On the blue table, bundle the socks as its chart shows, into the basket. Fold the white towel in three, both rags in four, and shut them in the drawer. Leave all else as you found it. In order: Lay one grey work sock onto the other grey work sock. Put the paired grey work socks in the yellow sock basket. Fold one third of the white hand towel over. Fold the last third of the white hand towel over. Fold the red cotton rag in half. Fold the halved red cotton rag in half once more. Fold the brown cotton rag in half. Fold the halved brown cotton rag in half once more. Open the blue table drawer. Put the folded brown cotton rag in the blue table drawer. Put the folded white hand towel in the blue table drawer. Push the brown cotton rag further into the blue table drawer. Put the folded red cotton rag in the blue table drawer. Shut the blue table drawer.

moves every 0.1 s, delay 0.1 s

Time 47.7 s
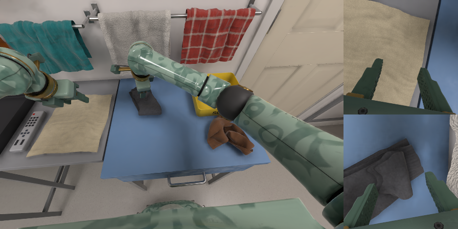C555 R465603359476590536474458587070e541564306 L414591329496591542600500509053e369551253 E495555

R518486485500500500500
R525488484
R530491484
R531494485
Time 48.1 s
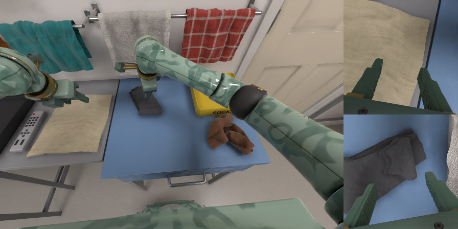C555 R474597353476590537475458587070e550565307 L414591329496591542600500509053e369551253 E495555

R527497487
R521498490
R512499494
hold
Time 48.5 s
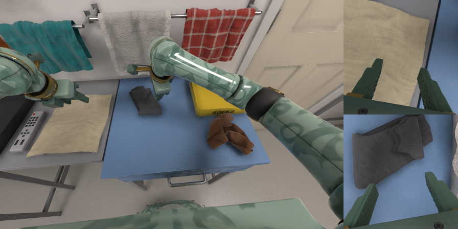C555 R484596348476590536475458587070e563567307 L414591329496591542600500509053e368551253 E495555

hold
hold
R497501496498500499480
R494502491495501498500
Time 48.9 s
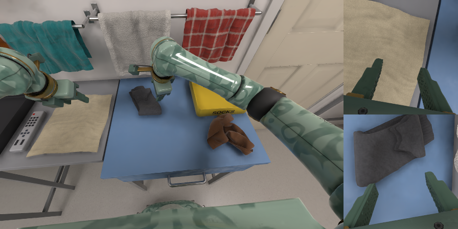C555 R484596348476590536474459587070e563567307 L414591329496591542600500509053e368551253 E495555

R490505487492502496500
R488507484490502495500
R487510482488502495500
R488512483487503495500
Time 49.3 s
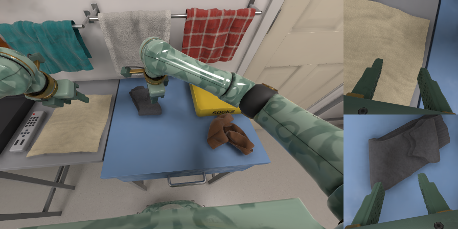C555 R480598342482595525475471592050e557565308 L414591329496591542600500509053e369551253 E495555

R489515485487503494500
R490516487487503494500
R492517490488502495500
R494517492489502495500
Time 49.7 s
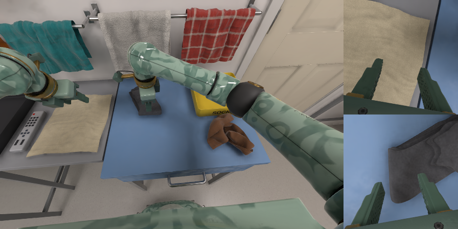C555 R475605336491599507477491597050e547563308 L414591329496591542600500509053e369551253 E495555

R495518495
R496519498498501499500
R497517499
R498513500
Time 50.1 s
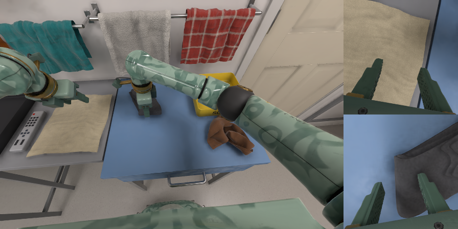C555 R473613335495600499479500598050e541564306 L414591329496591542600500509053e369551253 E495555

R500507500
hold
hold
hold
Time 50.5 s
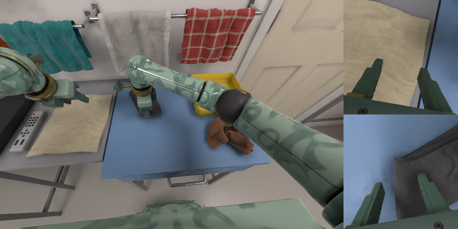C555 R473616335495600499479500598050e541566305 L414591329496591542600500509053e369551253 E495555

hold
R500501500
R500502500
R500504500
R500505500
R500505499
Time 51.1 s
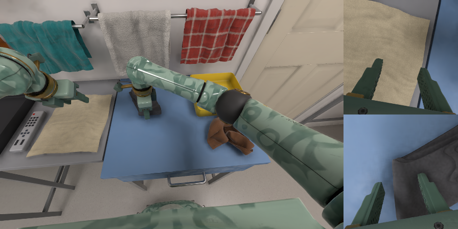C555 R473617335495600499479500598050e540567304 L414591329496591542600500509053e368551253 E495555

R500505499
R500505499
R500505500
hold
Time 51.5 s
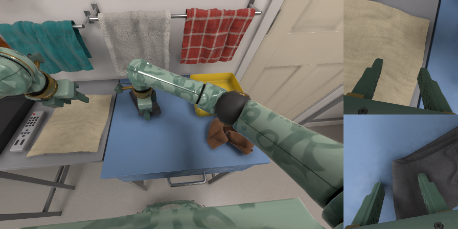C555 R473618335495600500479499598050e540567304 L414591329496591542600500509053e368551253 E495555

hold
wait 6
R500504500498500500493
R500504501498500500486
R500505502
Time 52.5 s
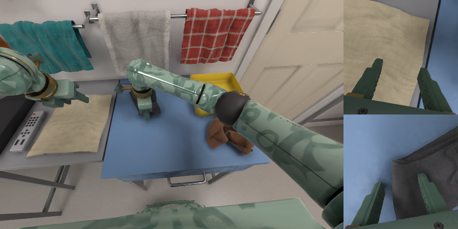C555 R472618336495600500479499598036e540567304 L414591329496591542600500509053e368551253 E495555

R500504501499500500490
R500504502499500500490
R500505502499500500494
R500505502
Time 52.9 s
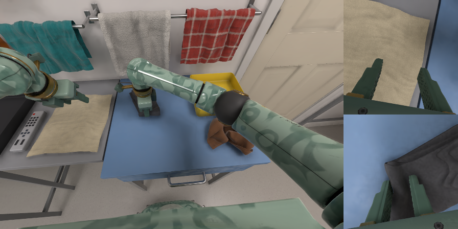C555 R472618336495600500479499598026e539567304 L414591329496591542600500509053e368551253 E495555

R500504502499500500491
R500505503
R500505502499500500495
R500505503
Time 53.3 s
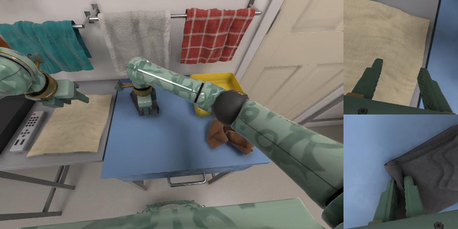C555 R472618338495600499479500598013e539566304 L414591329496591542600500509053e368551253 E495555

R500505503
R500505503
R500505503
hold
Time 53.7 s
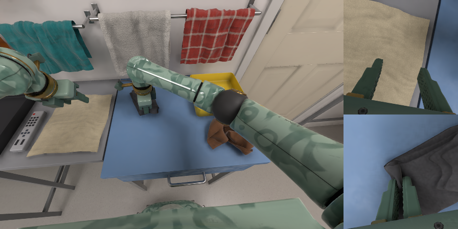C555 R472618339495600499479500598008e538566304 L414591329496591542600500509053e368551253 E495555

hold
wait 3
R500500501501500500500
R500495501501499500500
R500489502502499500500
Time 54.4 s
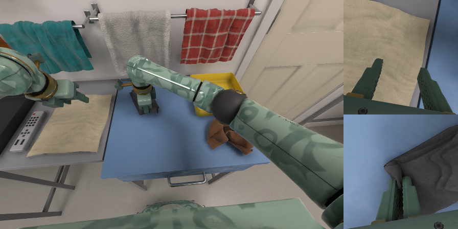C555 R472618339495600499479499598007e537566304 L414591329496591542600500509053e368551253 E495555

R500484502502499501500
R499481503503498501500
R499481504503498501500
R498483505503498501500
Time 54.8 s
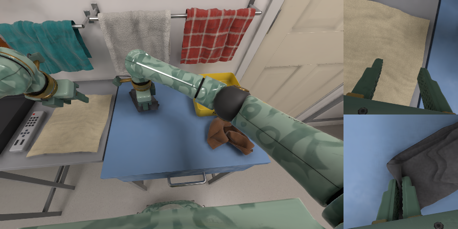C555 R471612340494600502477496597007e539563305 L414591329496591542600500509053e368551253 E495555

R498485506503498501500
R497486509504497502500
R495488513506497502500
R494490517506496502500
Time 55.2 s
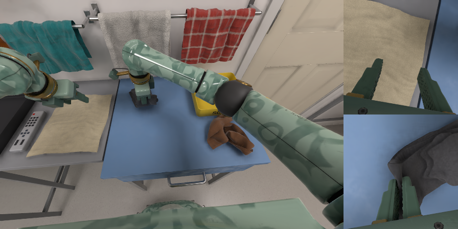C555 R470606343492599507474491596007e539560307 L414591329496591542600500509053e368551253 E495555

R493491519506496502500
R492493520507496502500
R492495519507496502500
R493499518507497502500
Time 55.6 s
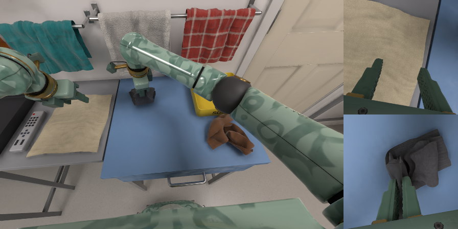C555 R467602352488598516468481593007e535557306 L414591329496591542600500509053e368551253 E495555

R493502516506497502500
R494506516506496502500
R494509515506496503500
R494512514506497502500
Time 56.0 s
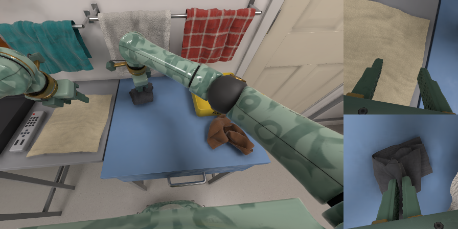C555 R465603358485596523464473590007e533556306 L414591329496591542600500509053e369551253 E495555

R495512512505498502500
R496511510505498502500
R497509507504498501500
R498505503
